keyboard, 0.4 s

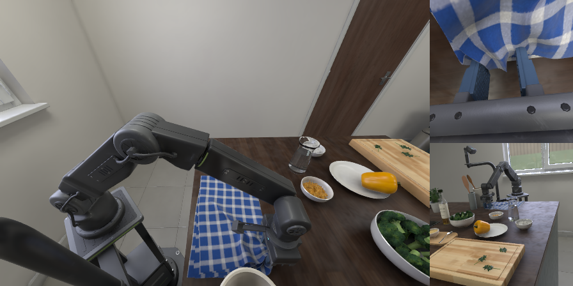R 155 473 144, 0 100 0, 0 0 100, 36. Camera 492, 0 59 81, 100 0 0

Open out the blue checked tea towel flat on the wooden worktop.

> w5 x13
